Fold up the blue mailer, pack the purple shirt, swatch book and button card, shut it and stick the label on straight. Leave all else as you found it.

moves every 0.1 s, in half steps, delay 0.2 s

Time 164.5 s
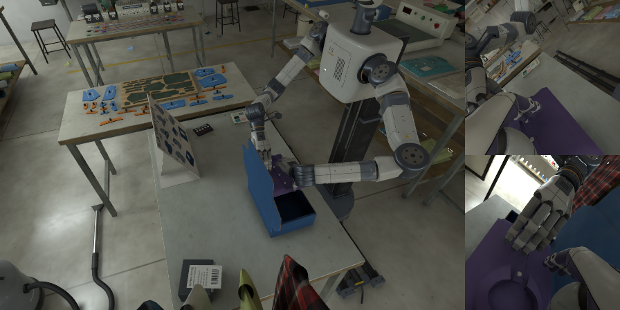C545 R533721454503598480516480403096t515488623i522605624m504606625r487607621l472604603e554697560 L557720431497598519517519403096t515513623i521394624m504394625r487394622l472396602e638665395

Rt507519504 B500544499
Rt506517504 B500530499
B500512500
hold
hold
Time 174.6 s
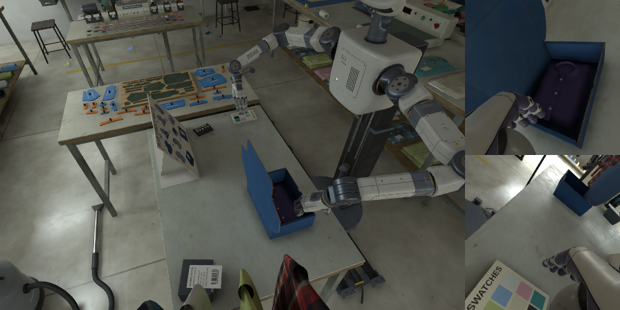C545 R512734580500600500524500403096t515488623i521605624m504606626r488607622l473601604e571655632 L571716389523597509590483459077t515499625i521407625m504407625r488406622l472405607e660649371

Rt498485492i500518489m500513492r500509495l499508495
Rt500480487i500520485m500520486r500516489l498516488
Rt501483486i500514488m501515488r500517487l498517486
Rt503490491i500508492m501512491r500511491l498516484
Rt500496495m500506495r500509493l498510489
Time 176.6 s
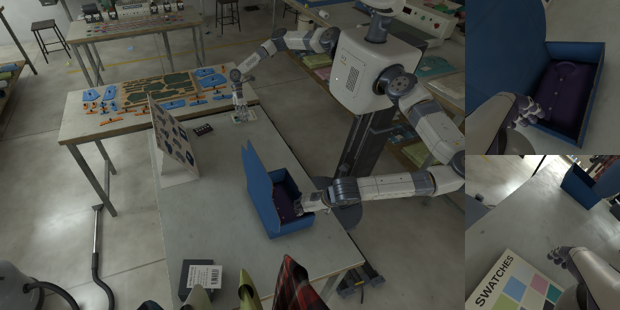C545 R512748580500600500524500403096t515473614i521618617m504619618r488619615l472615594e568660628 L571716389523597509590483459077t515499625i521407625m504407625r488406622l472405607e660649371

Rt500505503i500498501m500498500
Rt500508503i500495502m500497500
Rt500499500i500501500m500501500
R500500500t500498499i500502499m500501500
Rt500504503i500495504m500494505r500493505l500492506
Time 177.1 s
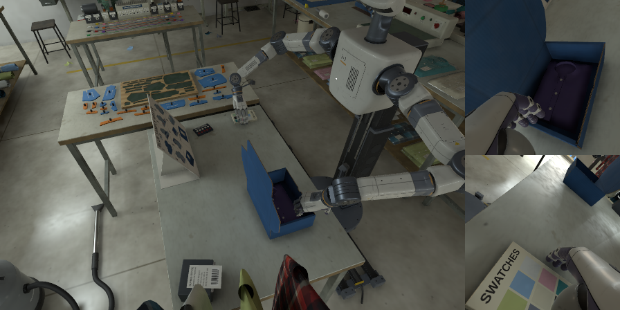C545 R512754580500600500523500403096t515480618i521613619m504615620r488616616l472613596e568663626 L571716389523597509590483459077t515499625i521407625m504407625r488406622l472405607e660649371

Rt500511505i500488506m500488505r500489506l500489507
Rt500511505i500486506m500488504r500488505l500489507
Rt500511504i500486503m500488502r500488502l500491505
Rt500499500i500502500m500493501r500494500l500495503
Rt500497498m500494500r500495500 L500500500
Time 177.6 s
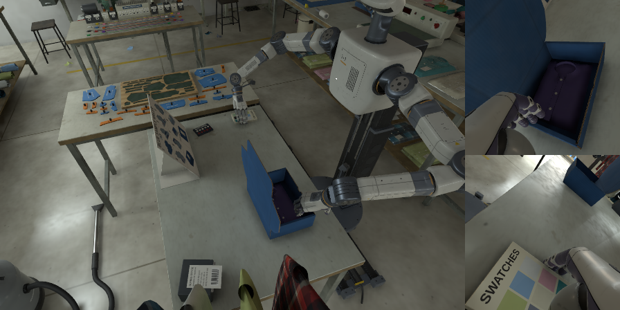C545 R512754580500600500523500403096t515487622i521603625m504606625r488606621l472603603e568663626 L571716389523597509590483459077t515499625i521407625m504407625r488406622l472405607e660649371

Rt500500499i500500501m500499500r500499500l500497501
Rt500513503i500490502m500497500r500497501
Rt500525506i500484503m500494501r500496501l501500500
Rt501531505i500483502m500492501l500501500
Rt501532505i500485502
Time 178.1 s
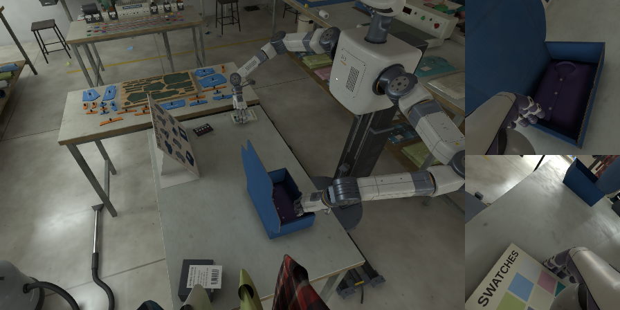C545 R512753580500600499523500403096t515487622i521601626m504600625r488599621l472596606e568663626 L571716389523597509590483459077t515499625i521407625m504407625r488406622l472405607e660649371

Ri499486502l500499501
Ri499486502
Ri499486502
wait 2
R499480502
R499448502
R499420498
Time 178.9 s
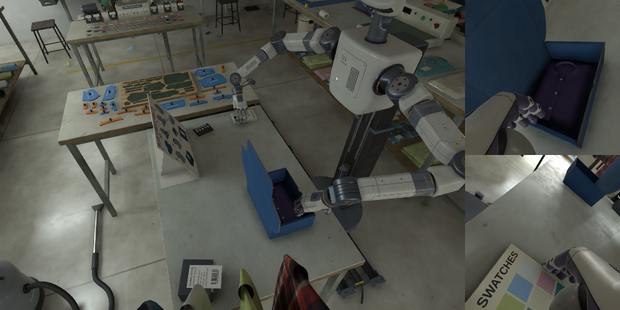C545 R512753580500600500523500403096t515487623i521599626m504598626r488598622l472596606e568663627 L571716389523597509590483459077t515499625i521407625m504407625r488406622l472405607e660649371

R501412496
R505422478
R510440455e501472509
R515464423501498498500
R519478403
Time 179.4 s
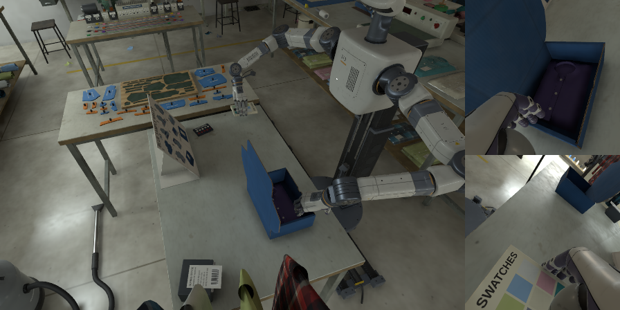C545 R513737579499600500523500403096t515487623i521599626m504598626r488598622l472596606e571656631 L571716389523597509590483459077t515499625i521407625m504407625r488406622l472405607e660649371

R524486388
R523486384498498499500
R523486384
R522488386e461516463
R524488386499498502500e458514458
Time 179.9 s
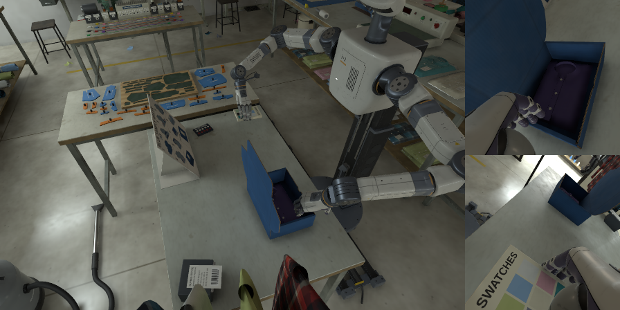C545 R517731556500600500524500403096t515487623i521599626m504598626r488598622l472596606e566656628 L571716389523597509590483459077t515499625i521407625m504407625r488406622l472405607e660649371

R524488386e456514453
R524486386
R525488384
R522486386500498500500
R524488388
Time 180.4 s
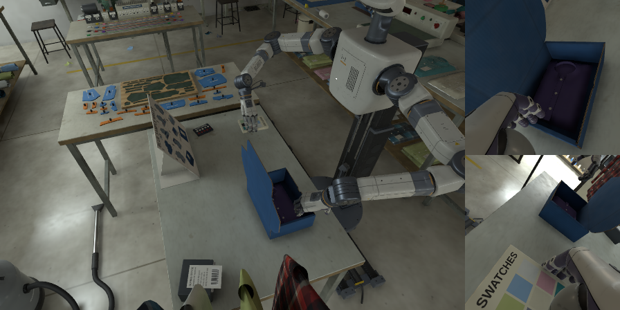C545 R523728529500600500526500403096t515487623i521599626m504598626r488598622l472596606e556660617 L571716389523597509590483459077t515499625i521407625m504407625r488406622l472405607e660649371

R522486387
R524488386498498499500e456510418
R525488384
R524488386
R523488384
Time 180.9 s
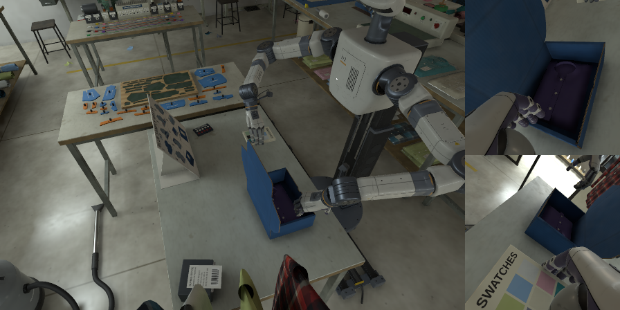C545 R529725501500600500527500404096t515487623i521599626m504598626r488598622l472596606e546665599 L571716389523597509590483459077t515499625i521407625m504407625r488406622l472405607e660649371

R521490385500498500500
R521492385
R518496386499498502500e485502393
R517498384e492500391
R514500385e498500389
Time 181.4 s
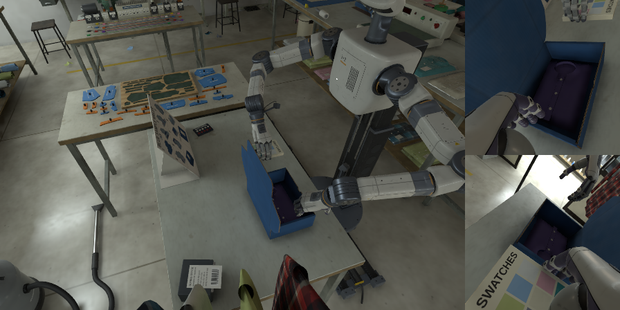C545 R534723473501600500528500404096t515487623i521599626m504598626r488598622l472596606e538668575 L571716389523597509590483459077t515499625i521407625m504407625r488406622l472405607e660649371

R515502383500498500500e508502385
R513502383e515500383
R513500383e524498382
R514500385498498501500e531496384
R511500416
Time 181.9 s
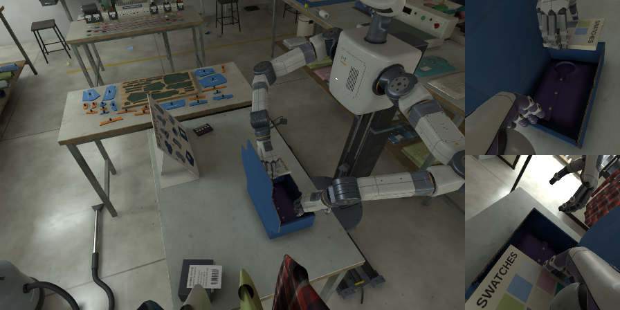C545 R538723445501600501529501404096t515487623i521599626m504598626r488598622l472596606e539668547 L571716389523597509590483459077t515499625i521407625m504407625r488406622l472405607e660649371

R506500460
hold
hold
hold
hold
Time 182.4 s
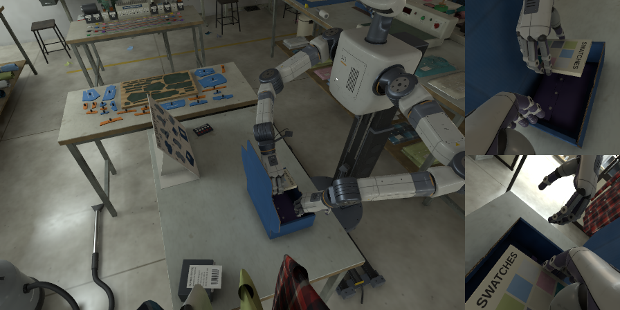C545 R540723428500600500530500405096t515487623i521599626m504598626r488598622l472596606e544667530 L571716388523597509590483459077t515499625i521407625m504407625r488406622l472405607e660649371

R500524494
R499546491
R498562493
R496560493
R499562498
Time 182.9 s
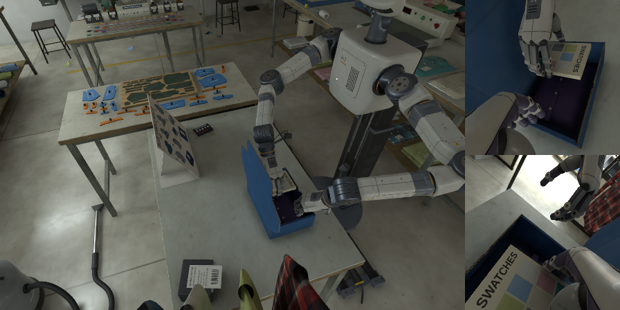C545 R540728427500600500530500405096t515487623i521599626m504598626r488598622l472596606e545669529 L571716389523597509590483459077t515499625i521407625m504407625r488406622l472405607e660649371

R501560498
R500552500t501530504i500486502
R500544500
R500524500
R500510500
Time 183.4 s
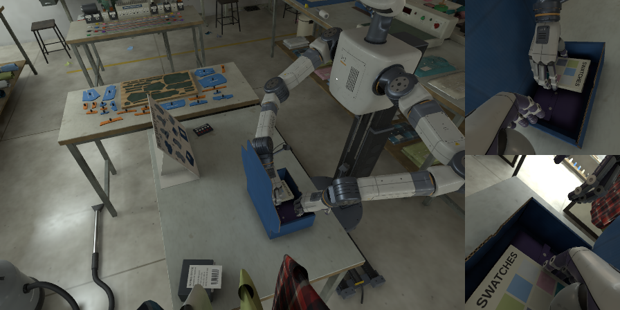C545 R540742427500600500530500405096t515487623i521599626m504598626r488598622l472596606e551677525 L571716389523597509590483459077t515499625i521407625m504407625r488406622l472405607e660649371

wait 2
Rt501515503i500493501m500497500r500498500
Rt500499500i500501500m500499500r500499500
Rt500498499i500502499m500502500r500502500l500502499
R500500500t500497499i500505498m500505500r500504500l500504498
Rt500495497i500516493m500514497r500514497l500507496
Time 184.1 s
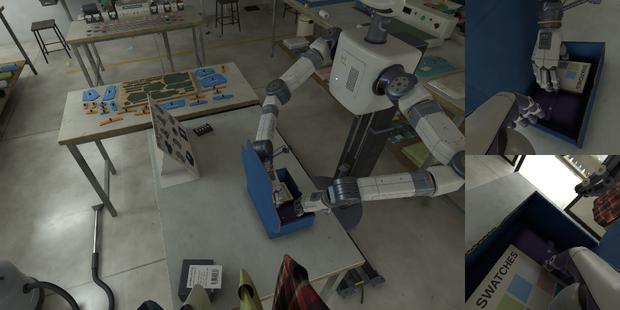C545 R540746426500600500530500405096t515484622i521599626m504598626r488598622l472596606e552678524 L571716389523597509590483459077t515499625i521407625m504407625r488406622l472405607e660649371

Rt500493496i500518491m500513496r500514496l499512493
Rt500497497i500517491
Rt500501499i500506496m500504498l500507496
Rt500502501
Rt500502501
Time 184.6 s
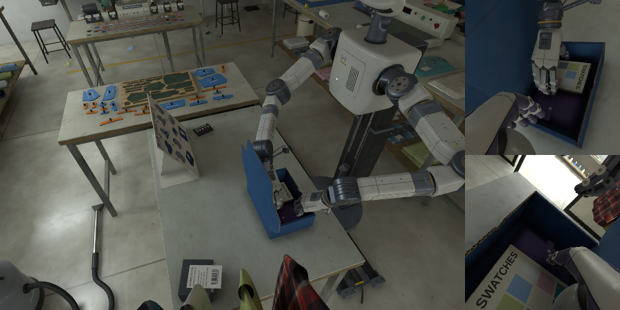C545 R540746426500600500530500405096t515478618i521614620m504612622r488613618l472609599e552678524 L571716389523597509590483459077t515499625i521407625m504407625r488406622l472405607e660649371

Ri501503498
hold
hold
R500466500e483478507
R500432500
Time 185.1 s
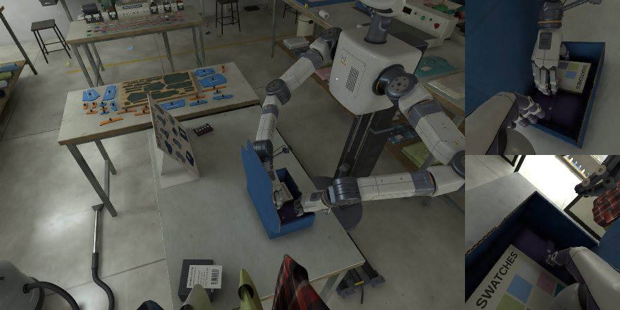C545 R540746426500600500530500405096t515481619i521612622m504613621r488613618l473609599e552678524 L571716389523597509590483459077t515499625i521407625m504407625r488406622l472405607e660649371

R499410502500502500500
R500416508502504501500i500503498m500499500
R496434526502514501500
R494458546500524500500t500501501i500502499m500499501r500499500l499501499
R492480569501534498500
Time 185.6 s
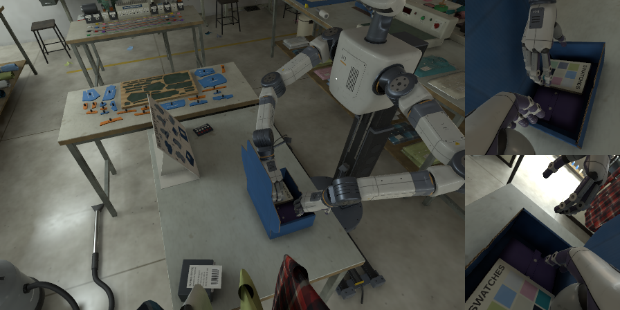C545 R540729427500600500528500404096t515481619i521611622m504613621r488613618l473609599e546671528 L571716389523597509590483459077t515499625i521407625m504407625r488406622l472405607e660649371

R491488579499540498500i500500499m500501500r500499501l499500500e467488594
R491492585501542498500t500501501i500501499m500499501l499503498
R491494583500542500500t500502501i500500499m500498501r500499501l499503498
R491494583500544500500l500501499
R492496581501544498500i500502499r500498501
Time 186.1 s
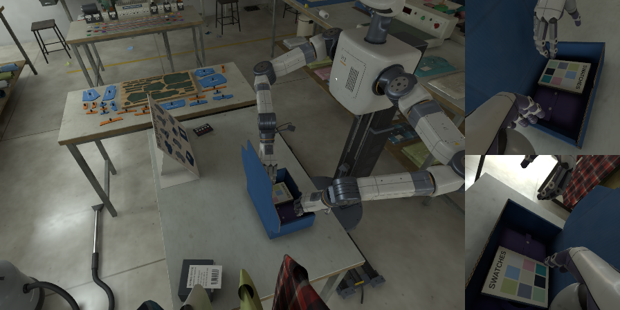C545 R537725445500600500498500400096t515482620i521608623m504612622r488612619l472609599e538667548 L571716389523597509590483459077t515499625i521407625m504407625r488406622l472405607e660649371

R489496583501544498500m500499500l500498501
R488496582501542498500t500501501m500499501l500498501
R484496581500542500500l500499501
R479498577502542501500t500502501i500502499m500498501r500499500l500499501
R470502572502542501500e513502554
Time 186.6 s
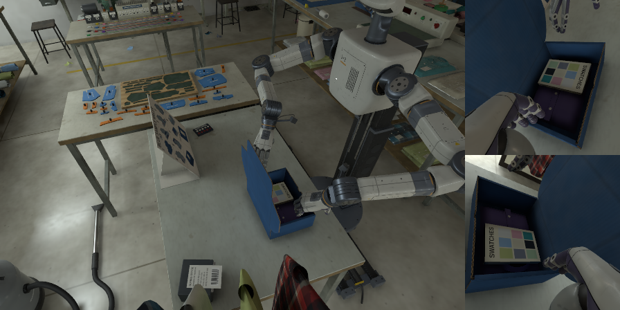C545 R535723465500600499462499407096t515484621i521606624m504610624r488610620l472607600e538669569 L571716389523597509590483459077t515499625i521407625m504407625r488406622l472405607e660649371

R459504567502542499500r500499501
R449506564500542500500l500499501
R445508563500542500500t500501501i501503499m500499501r500499501
R444508560500542500500l500499501
R443508558500544500500i500502499m500499500r500498500l500498501
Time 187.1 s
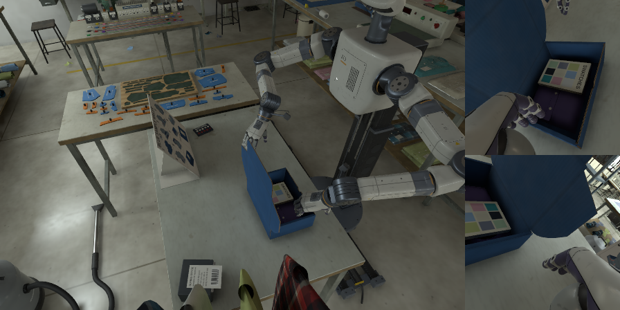C545 R525724482500600500432500427096t515486622i521604625m504608624r488609621l472607601e542671583 L571716389523597509590483459077t515499625i521407625m504407625r488406622l472405607e660649371

R442508560502544501500m500499500l500499501e507498525
R442508560502542501500t500501500m500499500r500499500l500499501
R441508562502542501500
R443508558500542500500i500503499r500499501
R442508560500544500500t500506502i500501500m500497501
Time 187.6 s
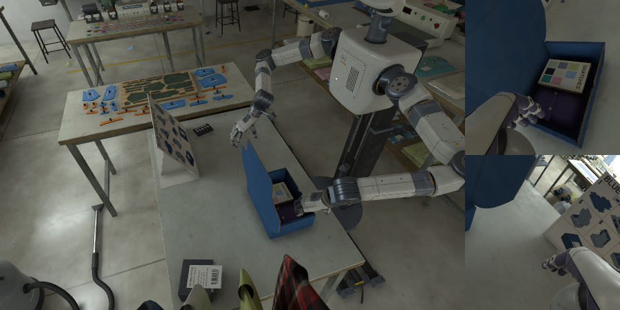C545 R511726496500600500410500456096t515488623i521602625m504607625r488607621l472605602e544671590 L571716389523597509590483459077t515499625i521407625m504407625r488406622l472405607e660649371

R441508562500544500500t500501501i501503499m500498500r500498500
R440508561500542500500e501496509
R442508560500542500500t500499500i500501500m500499500l499500500e499494504
R442508560502542501500
R442508560502542501500t500501500r500499500l500499500
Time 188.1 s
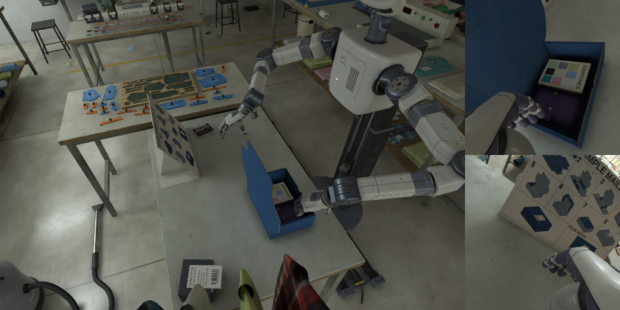C545 R497728511500600499400500490096t515489623i521604625m504605625r488605621l472603603e546672594 L571716389523597509590483459077t515499625i521407625m504407625r488406622l472405607e660649371

R442508560500544500500
R442508560500544500500t500501500i501500500m500499500r500499500
R442508560500542500500i500501500
R442508560502542501500i500501500m500498500r500499500l499503499
R442508560502542501500i500501500m500499500e491496483
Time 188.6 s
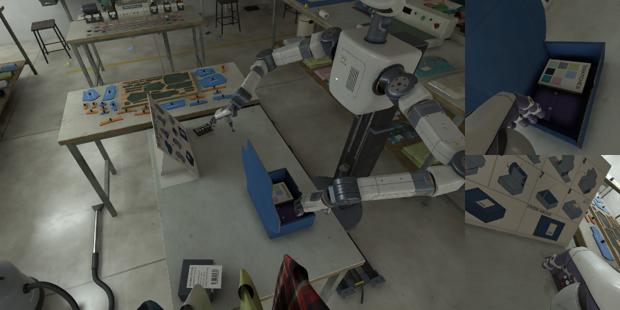C545 R483730526500600500404501526096t515491624i521602626m504603625r488604621l473599605e546672593 L571716389523597509590483459077t515499625i521407625m504407625r488406622l472405607e660649371

R443508558502542501500t500501501i500499500m500499500r500498500l499502499e488494478
R442508560499544502500m500499500e489494476
R443506558499542502500t500502501i500499500m499500500l500499500
R441506562502542501500m500499500
R440508561502542501500r500499500
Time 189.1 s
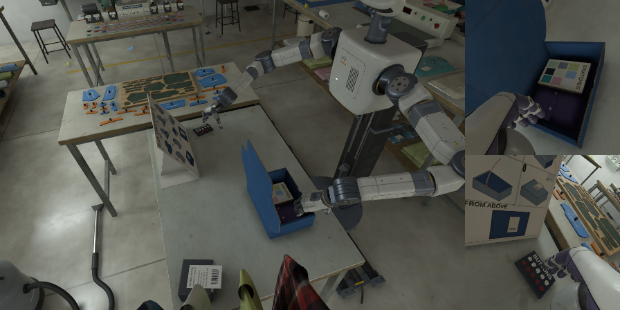C545 R469732540500600500419501559095t515492624i521601625m504602625r488602621l472601604e544672589 L571716389523597509590483459077t515499625i521407625m504407625r488406622l472405607e660649371

R440508559502544501500t500506501i500497501m500498500l500500501
R446506555499540502500t499500500i500499500m501500500l500503499
R466504538499526502500t500505501i500496501m500498500l500500501
Rt500497499i500501499m500499500
R498500501502502501500
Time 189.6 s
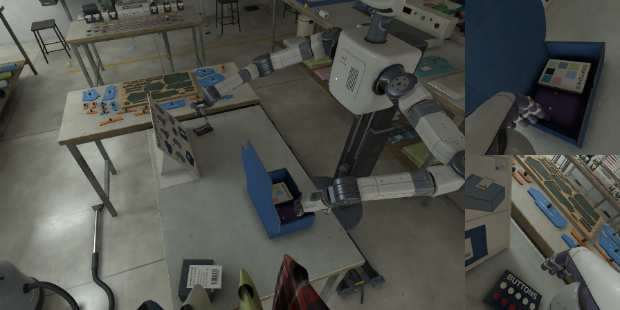C545 R455733554500600500444501583090t515495625i521599626m504601625r488601621l472602603e540670577 L571716389523597509590483459077t515499625i521407625m504407625r488406622l472405607e660649371

R500500500
Ri500501500
hold
hold
Rt500499500i500501500m500501500
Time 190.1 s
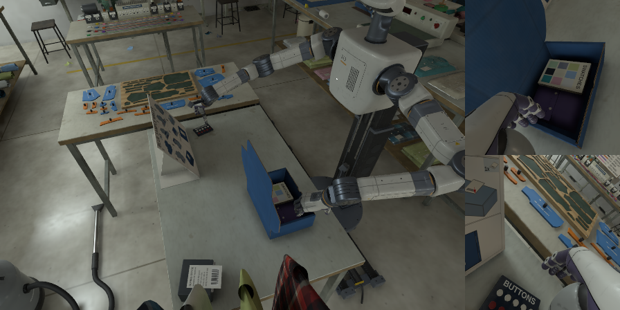C545 R454733555500600500446500584092t515493624i521600625m504600625r488601621l472601604e539670574 L571716389523597509590483459077t515499625i521407625m504407625r488406622l472405607e660649371

Rt500497499i500504499m500503500r500502500l500501500
Rt500495499i500505499m500505500r500504500l500502499
Rm500505500r500505500l500503498
Rm500504500l500503498
hold
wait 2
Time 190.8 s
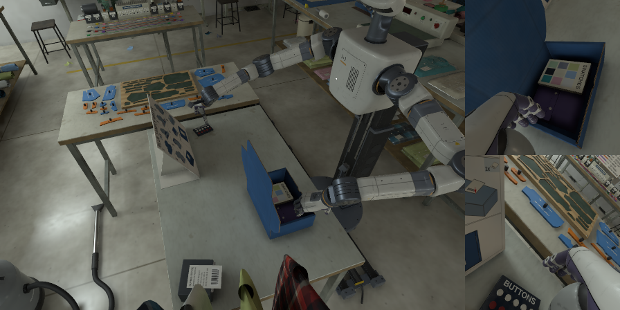C545 R454734555500600500446500584096t515488623i521606624m504606625r488606621l473601604e539670574 L571716389523597509590483459077t515499625i521407625m504407625r488406622l472405607e660649371

R502516501t500502501i500498501m500498500r500498500l499502499
R504534501t500504501i500496501m500495500r500496500l499500500
R504546499t500512503m500498500
R504544499t500505501i500496500m500496500r500496500l500498501
R504544501t500508502i500495501m500498500
R504544501t500516502i500490502m500495500r500497500l499500500
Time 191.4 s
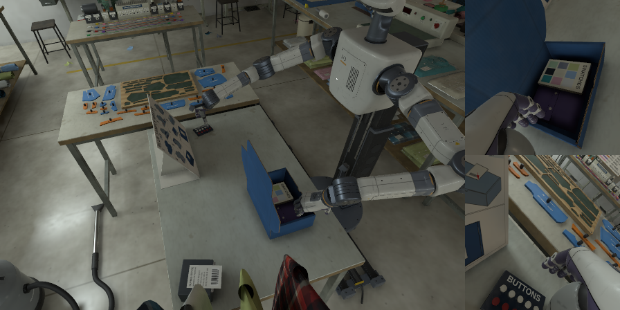C545 R454740555500600500446500584092t515495625i521601625m504603625r488602621l473599605e540672573 L571716389523597509590483459077t515499625i521407625m504407625r488406622l472405607e660649371

R502542501t500501500i500497500m500499500
R500540500t500509501i500493501m500496500r499497500l499500500
R501538498t500493499i500503499m500498500
R500536500t500511500i500495500m500494500
R500524500t500494499i500502499m500499500
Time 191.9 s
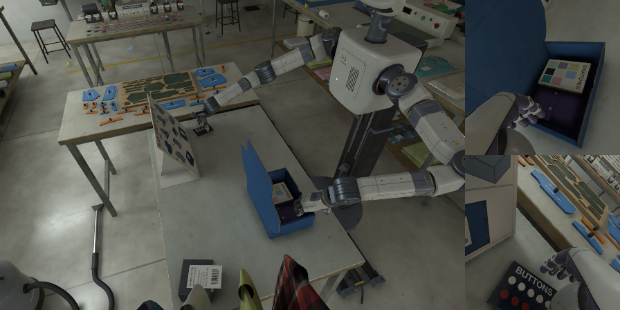C545 R455749555500600500446500584078t515503626i521594626m504599625r488599621l472597606e541675567 L571716389523597509590483459077t515499625i521407625m504407625r488406622l472405607e660649371

Rt501509500i500494500m500496500l500502499
Rt501489498i500506499m500502500
Rt500488497
Rt501486497
Rt500506499i500489500m500489500r500487500l500489503
